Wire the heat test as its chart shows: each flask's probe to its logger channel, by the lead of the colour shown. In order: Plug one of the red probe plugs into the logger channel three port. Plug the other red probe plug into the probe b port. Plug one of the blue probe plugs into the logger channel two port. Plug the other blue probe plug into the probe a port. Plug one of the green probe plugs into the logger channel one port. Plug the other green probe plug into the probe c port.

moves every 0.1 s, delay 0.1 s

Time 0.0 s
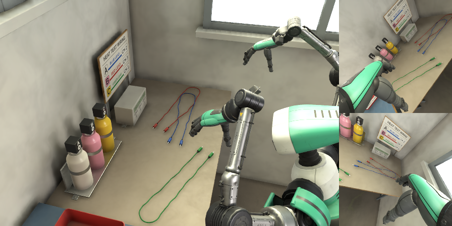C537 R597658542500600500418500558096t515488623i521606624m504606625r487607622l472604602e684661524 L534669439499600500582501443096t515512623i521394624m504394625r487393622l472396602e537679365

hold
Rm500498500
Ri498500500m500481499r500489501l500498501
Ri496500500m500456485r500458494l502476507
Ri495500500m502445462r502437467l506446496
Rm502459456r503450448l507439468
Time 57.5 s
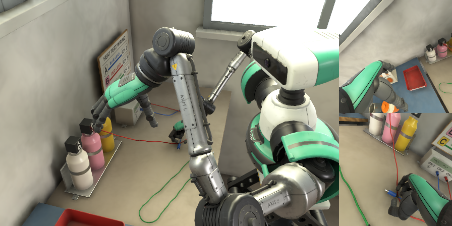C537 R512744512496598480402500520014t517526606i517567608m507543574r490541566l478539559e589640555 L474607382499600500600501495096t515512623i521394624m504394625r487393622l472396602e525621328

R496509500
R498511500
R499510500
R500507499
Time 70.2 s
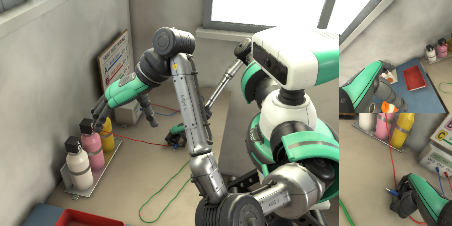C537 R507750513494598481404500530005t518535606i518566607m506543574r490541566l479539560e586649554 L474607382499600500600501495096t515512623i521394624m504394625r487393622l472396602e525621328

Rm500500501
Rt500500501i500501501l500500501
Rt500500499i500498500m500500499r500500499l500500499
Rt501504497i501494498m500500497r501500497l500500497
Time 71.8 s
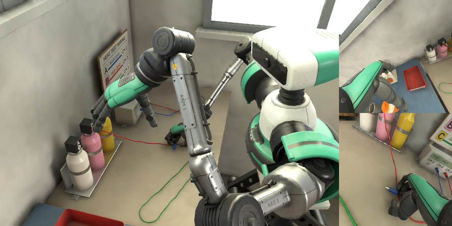C537 R507748512494598481404500529016t517526606i517570608m506544574r490540566l479539560e587647555 L474607382499600500600501495096t515512623i521394624m504394625r487393622l472396602e525621328

R500490500
R500492500
hold
R500499500
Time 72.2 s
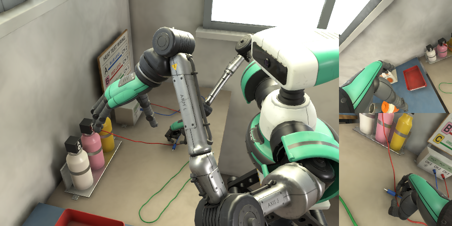C537 R507744512494598481404500529015t517526606i517568608m506544574r490540566l479539560e587644555 L474607382499600500600501495096t515512623i521394624m504394625r487393622l472396602e525621328

hold
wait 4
R499501499
R497502499
R496503499501501500500
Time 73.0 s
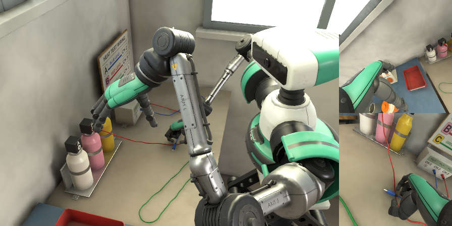C537 R507744512494598481404500529015t517526606i517568608m506544574r490540566l479539560e587644555 L474607382499600500600501495096t515512623i521394624m504394625r487393622l472396602e525621328

R495505499
R496507499
R497510499
R499510500
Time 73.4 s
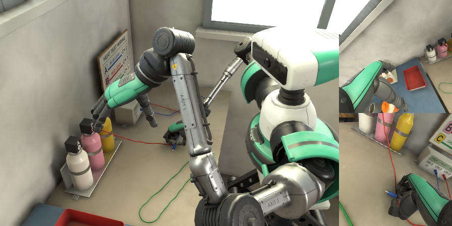C537 R505746512494598481405500530015t517526606i517568608m506544574r490540566l479539560e586648555 L474607382499600500600501495096t515512623i521394624m504394625r487393622l472396602e525621328

R500508500
R500505500
hold
hold
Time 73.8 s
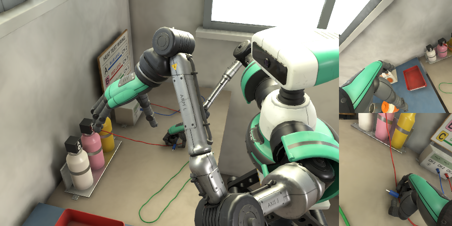C537 R505749512494598482405500530015t517526606i517568608m506544574r490540566l479539560e586651554 L474607382499600500600501495096t515512623i521394624m504394625r487393622l472396602e525621328

hold
Rt500503500i500497500
R501501498t501504500i501495500
hold
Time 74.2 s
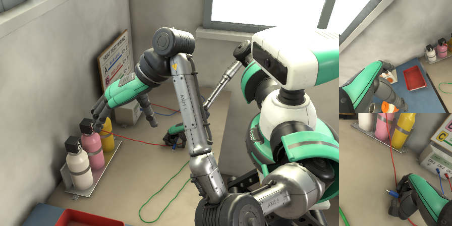C537 R505749512494598482405500530014t517527606i517567607m506544574r490540566l479539560e586651554 L474607382499600500600501495096t515512623i521394624m504394625r487393622l472396602e525621328

Rt500503500i500496501
Rt500502500i500496501
Rt500502500i500495501
Rt500502500i500500499
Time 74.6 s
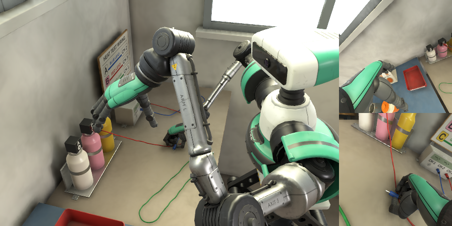C537 R505749511494598482405500530008t518531607i518563608m506544574r490540566l479539560e586651554 L474607382499600500600501495096t515512623i521394624m504394625r487393622l472396602e525621328

R501502500i500501500
Rt500501499i501497499m500500499r500500499
Rt500504497i501493498m500500497r500500497l500501498
Rt501507496i502490496l501500497
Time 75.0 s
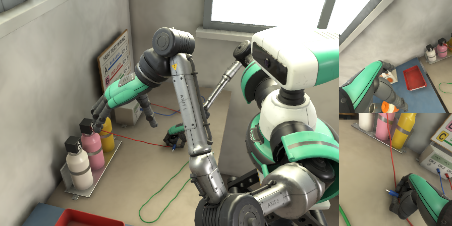C537 R505749511494598482405500530005t518533606i518562607m506544574r490540566l479539560e586651554 L474607382499600500600501495096t515512623i521394624m504394625r487393622l472396602e525621328

Rt501507497i501491497m500500497r500500497l501500497
Rm500500497r500500497l501501497
Rt501507497i501493497m500500497r500500497l501500497
Ri502492497m500500497r500500497l500500498
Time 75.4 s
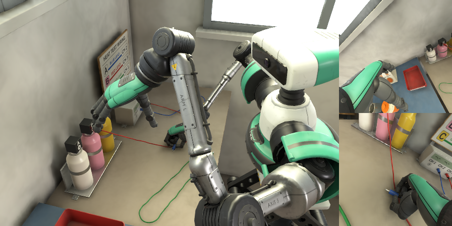C537 R505750511494598482405500530001t518535605i519558607m506544570r490540562l479539556e586651554 L474607382499600500600501495096t515512623i521394624m504394625r487393622l472396602e525621328

R500494501499501500500t501508497m500500497r500500497l500500498
R500485500498503499500i501491496m500500497l500500498
R495473496496506498500m500500497r499501497l500501498
R490463492493509496500
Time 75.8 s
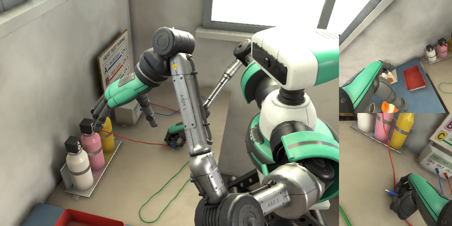C537 R505747511494598480405501532000t518535605i519557608m506544566r491540559l479540553e586649554 L474607382499600500600501495096t515512623i521394624m504394625r487393622l472396602e525621328

R481462482490513494500t501509496m500501498l500501499
R471466473487517492500
R466469467485519491500m500501498r500502499l500501499
R465470466485519491500
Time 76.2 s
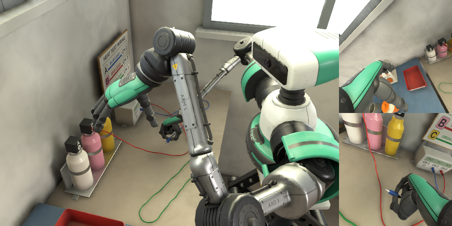C537 R497732504496594467414514549001t518535606i518557608m507545564r490541557l479541552e584649554 L474607382499600500600501495096t515512623i521394624m504394625r487393622l472396602e525620328

R465470466485519492500
R466469466485520492500
R466470466485520491500e460528478
R466472466485520491500
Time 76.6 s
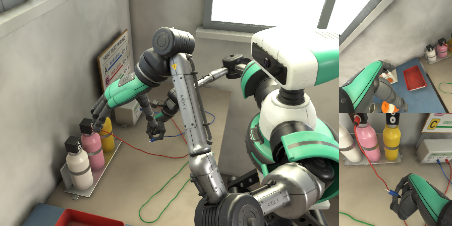C537 R482718489495585447434537565001t518535606i518557608m507545562r490543556l478542551e570665549 L474607382499600500600501495096t515512623i521394624m504394625r487393622l472396602e525621328

R465475465484520491500
R466478465484521492500
R466482465484521492500
R467485465484521491500
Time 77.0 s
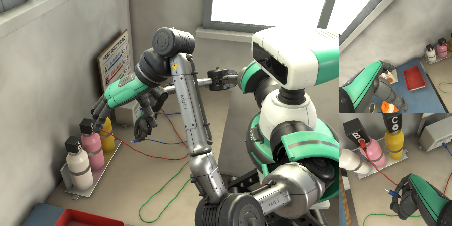C537 R467707473486571431461561569001t518535606i518557608m507545562r490543556l478542551e552674536 L474608382499600500600501495096t515512623i521394624m504394625r487393622l472396602e525620328

R468486466484521491500
R468487466484521491500
R470489467485520492500
R473489470487519493500e479498471
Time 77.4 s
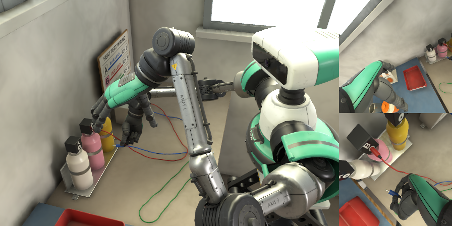C537 R452700458472555421492580559001t518535606i518557608m507545562r490543556l478542551e538678521 L474607382499600500600501495096t515512623i521394624m504394625r487393622l472396602e525620328

R479491477489515495500e484497478
R485494484492510496500
R492496492496506498500
R497497497
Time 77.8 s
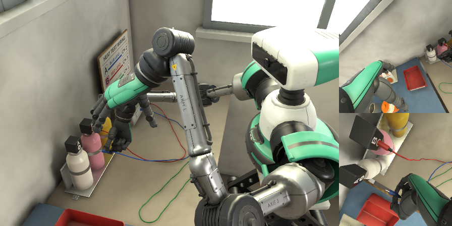C537 R442697447459545421511589545001t518535606i518557608m507545562r490543556l478542551e531677511 L474608382499600500600501495096t515512623i521394624m504394625r487393622l472396602e525621328

hold
hold
hold
hold
R500500500499500500500
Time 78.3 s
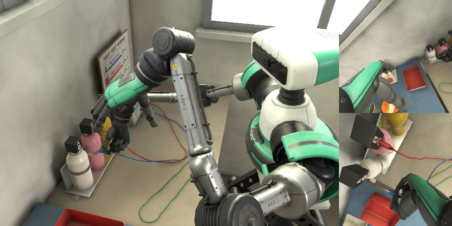C537 R441696447457545421512589544001t518535606i518557608m507545562r490543556l478542551e530677510 L474607382499600500600501495096t515512623i521394624m504394625r487393622l472396602e525620328

hold
hold
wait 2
R489501503501502501500
R477502505501503503500
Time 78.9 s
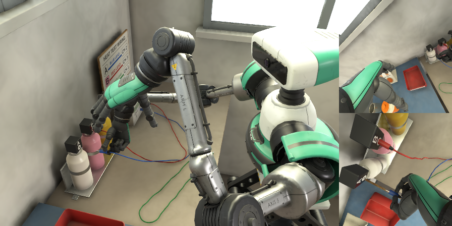C537 R441696447457544421512589543001t518535606i518557608m507545562r490543556l478542551e530677510 L474607382499600500600501495096t515512623i521394624m504394625r487393622l472396602e525620328

R471501506501503503500
R471501507501503503500
R477500505
R485500504
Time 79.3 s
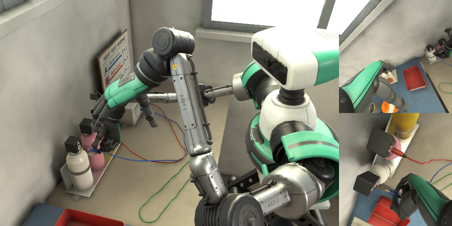C537 R429697449453543423511589544001t518535606i518557608m507545562r490543556l478542551e526674505 L474607382499600500600501495096t515512623i521394624m504394625r487393622l472396602e525620328

R492499503
hold
hold
R501500500500501500500
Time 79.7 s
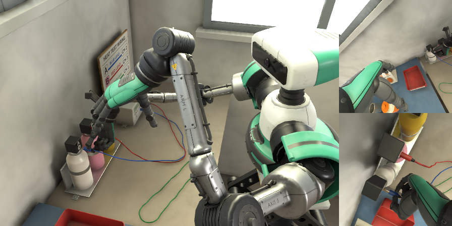C537 R425697450452543424510589544001t518535606i518557608m507545562r490543556l478542551e524672503 L474607382499600500600501495096t515512623i521394624m504394625r487393622l472396602e525620328

hold
hold
R500499500
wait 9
R499500500
R498500500
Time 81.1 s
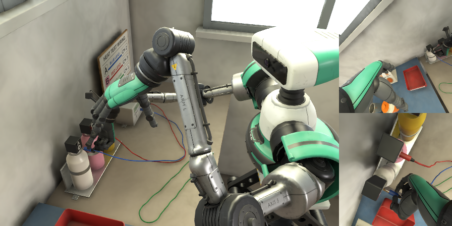C537 R425697450452543424511589544001t518535606i518557608m507545562r490543556l478542551e524672503 L474607382499600500600501495096t515512623i521394624m504394625r487393622l472396602e525620328

R496500500
R495500501
R495499501
R496499501
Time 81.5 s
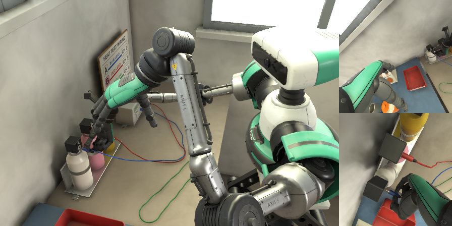C537 R424697451452543424511589544001t518535606i518557608m507545562r490543556l478542551e524671501 L474607382499600500600501495096t515512623i521394624m504394625r487393622l472396602e525620328

R495499502
R494499502
hold
R497500501
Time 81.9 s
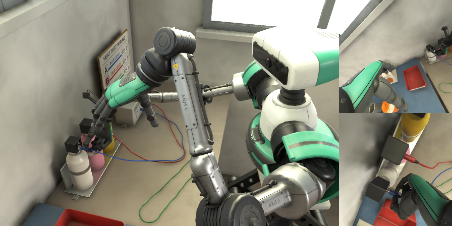C537 R422697451452543424511589544001t517536605i518557608m507545562r490543556l478542551e523670500 L475607382499600500600501495096t515512623i521394624m504394625r487393622l472396602e525620328

hold
hold
hold
hold
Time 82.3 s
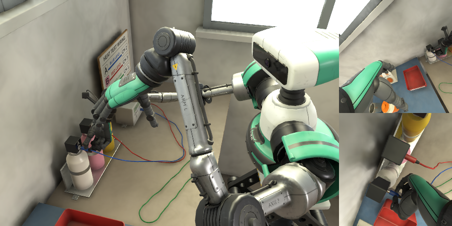C537 R422697451452543424511589544001t517536605i518557608m507545562r490543556l478542551e523670500 L475607382499600500600501495096t515512623i521394624m504394625r487393622l472396602e525620328

hold
hold
R495499501t503513493i503486492m500500501
R492499502t504517491i504483489
R491499502
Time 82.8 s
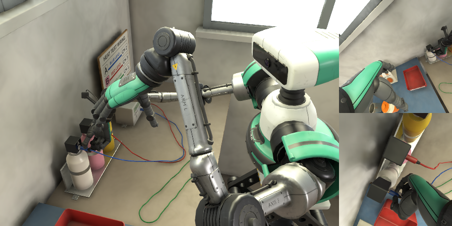C537 R421697451452543424511589544001t517536605i518557608m507545563r490543556l478542551e522669500 L475607382499600500600501495096t515512623i521394624m504394625r487393622l472396602e525620328

R490499503
R489499503
R488498503
R490498501t503517490m500500499
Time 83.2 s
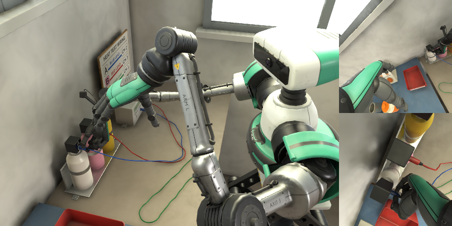C537 R420697452452543424511589544000t516536605i518558608m507545563r490543556l478542551e521667498 L475607382499600500600501495096t515512623i521394624m504394625r487393622l472396602e525620328

hold
R491497501
R491497501
hold
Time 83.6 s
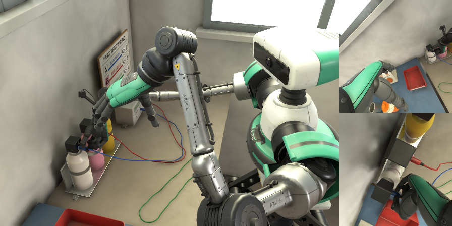C537 R419696452452544424512589544000t514537605i518558608m507545562r490543556l478542551e520666497 L475607382499600500600501495096t515512623i521394624m504394625r487393622l472396602e525620328

hold
hold
R497499501
R501500501
R503501500
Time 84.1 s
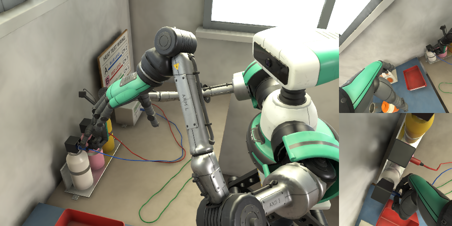C537 R419696452451543424511589544000t515537605i518558608m507545562r490543556l478542551e521667497 L475607382499600500600501495096t515512623i521394624m504394625r487393622l472396602e525620328

R504500499
hold
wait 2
Li499500500m500507500r500502500
Li497500500m500533494r500520501l501508504
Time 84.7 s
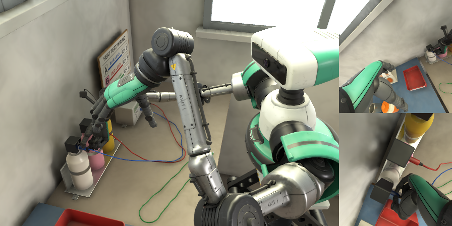C537 R420697452451543424511589544000t516536605i518557608m507545562r490543556l478542551e521668499 L474608382500600500600500495096t515512623i521394624m504394625r487393622l472396602e525620328

Li495500500m501555473r501552487l503537506
Li495500500m502550457r502562457l507561486
Lm502527461r502541447l506553460
Ll505526456
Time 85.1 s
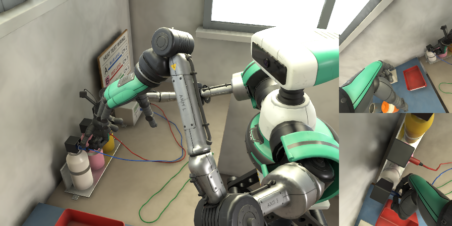C537 R420697452452543424511589544000t516536605i518557608m507545562r490543556l478542551e522668499 L474608382500600500600500495075t515512623i516395624m505448599r488447606l474436607e525620328

Lm500502493r501501488l501504474
Lm500501495r500500498l500500492
Lr500500498
Rt502512493i503487493 Lt500497501i500509502m500500497r500500496l500499496
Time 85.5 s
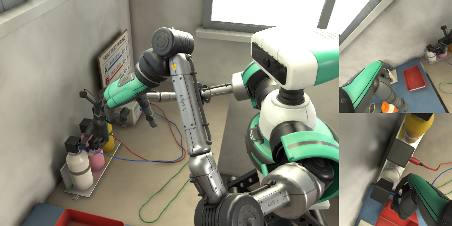C537 R420697452452543424511589544000t516536605i518557608m507545562r490543556l478542551e522668499 L474608382499600500600500495072t515512623i515395624m506456577r490460570l479461564e525620328

R502500500t501504498i501496498 Lt500491502i500514502l500499496
R501500500t500499500i500501500 Lt500489501i500516497
Rt500499500 Lt500488500i500512492
R500500500t500498501i500502500 Lt500491497i500511485
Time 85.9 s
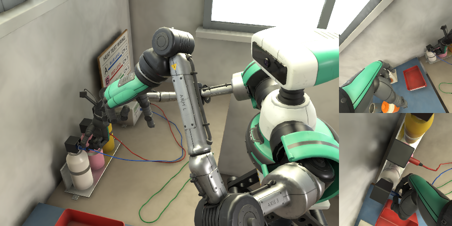C537 R420697452452543424511589544001t516535606i518558608m507545562r490543556l478542551e522668499 L474607382499600500600501495056t515504625i515409625m506456575r490460566l479461560e525620328

R501500500t500497501i500502499 Lt500491492i501511486
R502499500t500493500i499507499m500499502r500499502l500499501 Lt500488485i501510491
R503499501t501491500i499508500m500498507r500500504l500499503 Lt500490485i501510497
R506498503t501495500m500499508r500499503 Lt501489489i501506499
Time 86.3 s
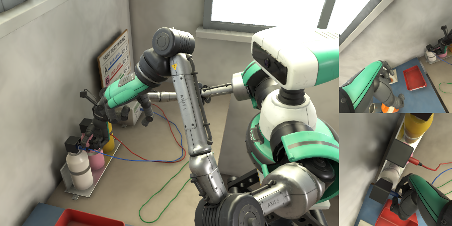C537 R420697452452543424511589544007t516531606i518562607m507545563r490542556l478541551e522668499 L474608382499600500600501495035t516490617i516424608m506456575r490460566l479461560e525621328

R512496506m500499507r500499506l501499505e506504515 Lt501490496i501505500
R519493507m500500505 Li500501499
R530489503501499500500r500499505l500500503 Lt500498499i501507498m500500499r500500499l500500499
R537487493503498501500m500500502r500500502l500500502 Lt500502500i500501500m501500500r500499500l501500500
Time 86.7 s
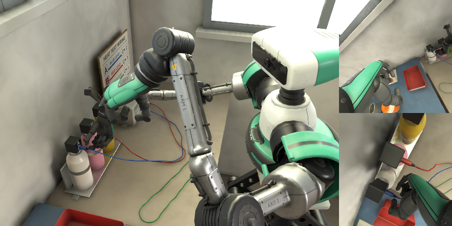C537 R425695454451543424511589544014t517526606i517568608m507543572r490541563l479540556e525670505 L474607382499600500600501495019t517477607i517431608m506456574r490460566l479461560e525620328

R533488472505497501500r500500502l500500502 Lt500498500m501500500
R525490453507497501500r500500501 Lt501496500m500500501r500500501
R519490442508497502500 Lt500498499i500502499m499500500
R517491441508497502500l501499501e487493472 Lt500493498i501508497m500500497r500500498l500500498
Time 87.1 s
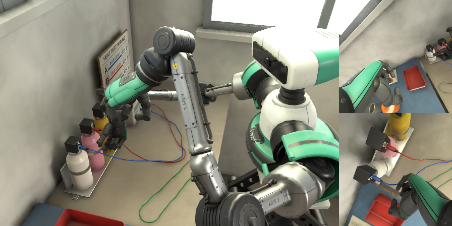C537 R438690444453548426508586551014t517526606i517568608m507543574r490541566l478540559e527674507 L474607382499600500600501495016t517476607i517433608m507457574r490460566l479461560e525620328

R517492443507497502500e486490469 Lt500499500i500499500m500499500r499500500l499500500
R518491445507497502500 Lm500500501r500500501
R517491447507497503500 Lr500500501l500500501
R516492450507497503500 Li500499501
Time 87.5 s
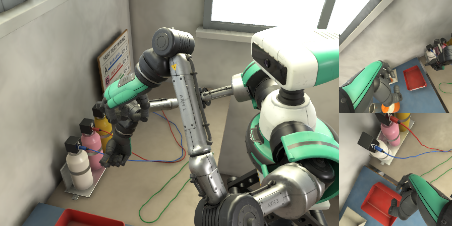C537 R445687419454555430503580560014t517526606i517568608m507543574r490540566l479539560e521670493 L474607382499600500600501495013t517473606i517434607m506456574r490460566l478461559e525621328

R513494459506497502500
R509496471504498501500
R505498486
hold
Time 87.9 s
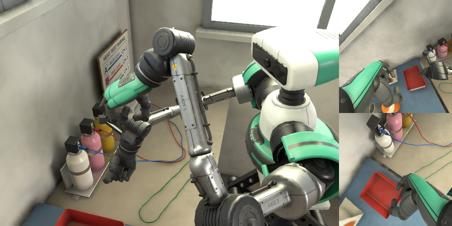C537 R450684401455560433498574567014t517526606i517568608m507543574r490540566l479539560e519666479 L474607382499600500600501495014t517474606i517432608m506457574r490460566l478461560e525620328

R500499501500500500500
hold
R500499500
R500494500e503500496 L501494499e501495500
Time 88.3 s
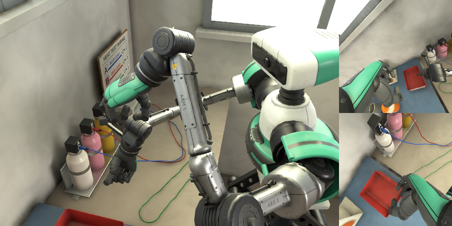C537 R451684400455560434498574568014t517526606i517568608m507543574r490540566l479539560e519666478 L474607382499600500600501495014t517474606i517433608m506457574r490460566l478461560e525621328

R500486500e508498490 L502486500e502488501
R501479499500500501500e511493486 L503479501e503482502
R502474500e512489485 L502475501e502479504
R501474500e511486486 L501474500e502478504
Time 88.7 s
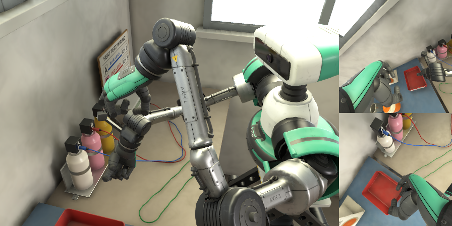C537 R451679400455560433498574567014t517526606i517568608m507543574r490540566l479539560e521665475 L475602382499600500600501495014t517474606i517433608m506457574r490460566l478461560e525616329

R500478500e510485488 L500477500e502480502
R499479500e509484489 L499479500e502481502
R499479500e508483490 L499480500e502481502
R500481500e508484491 L500481500e501482501
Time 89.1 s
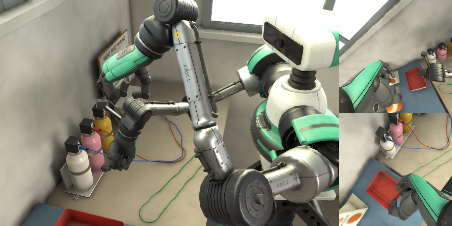C537 R451668400455560433498574567014t517526606i517568608m507543574r490540566l479539560e525658469 L475591382499600500600501495014t517474606i517433608m506457574r490460566l478461560e526606331

R501482500e508484492 L500482500e501483501
R500481500e509483490 L500481500e501482502
R500479500e509483488 L499480500e501481502
R500482500e510484487 L499481500e501482501
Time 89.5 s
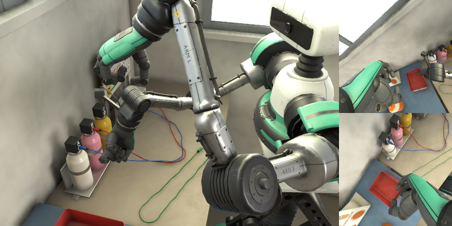C537 R451660400455560433498574568014t517526606i517568608m507543574r490540566l479539560e529651465 L475583382499600500600501495014t517474606i517433608m506457574r490460566l478461560e527598331

R500487500e511486488 L499486500e502484498
R499493500e511493487
Re507500491
L499501500
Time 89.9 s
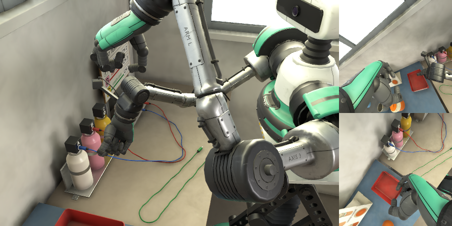C537 R451654400455560433498574567014t517526606i517568608m507543574r490540566l479539560e533645460 L474577382499600500600501495014t517474606i517433608m506457574r490460566l478461560e527591331

R500499500
L500498501
hold
B500497495
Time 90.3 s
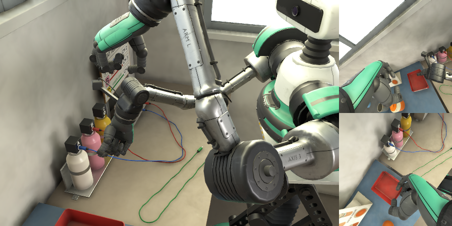C537 R451655400455560433498574568014t517526606i517568608m507543574r490540566l479539560e534646459 L474578382500600500600500495014t517474606i517433608m506457574r490460566l478461560e527592331

B499490483
B497481468
B495472455
B493465443
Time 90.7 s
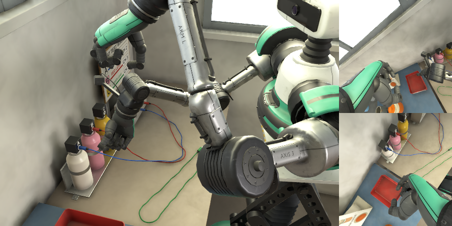C537 R450655410452560436501573568014t517526606i517568608m507543574r490540566l479539560e536646466 L473578390499600501599501490014t517474606i517433608m506457574r490460566l478461560e524592339

B492460434
B492458429
B491457428
B491458430
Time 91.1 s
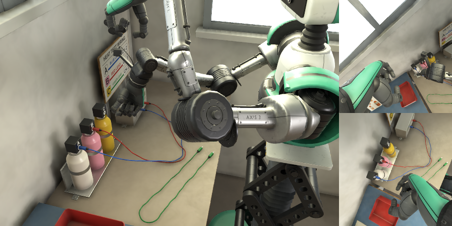C537 R455654455441560446514574566014t517526606i517568608m507543574r490540566l479539560e549646492 L473578432499600500596500471014t517474606i517433608m506457574r490460566l478461560e513592369

B492461435
B494467444
B496474456
B497482470
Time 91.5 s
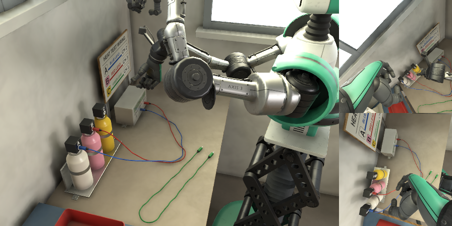C537 R469654497431559458526574562014t517526606i517568608m507543574r490540566l479539560e568646515 L482577471499600500588500453014t517474606i517433608m506457574r490460566l478461560e509592402

B499491485
B501495491
B504491483
B506482468
